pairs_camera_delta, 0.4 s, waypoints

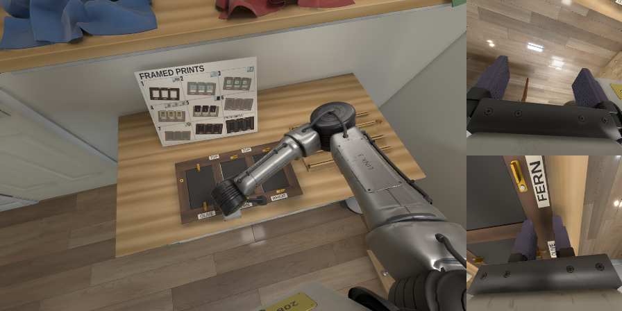R -12 179 628, 0 41 91, 23 89 -39, 26. L -377 219 165, 0 41 91, 94 -31 14, 94. Base. Head -20 66. Camera 1521, 0 -41 -91

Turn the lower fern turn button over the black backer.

R: position x=+87 y=-2 z=+6 rotation rx=-0.1 ry=+0.1 rz=+0.0 | L: position x=+0 y=+0 z=+0 rotation rx=+0.0 ry=+0.0 rz=+0.0 | base forward=+0 left=+0 turn_left=+0.0
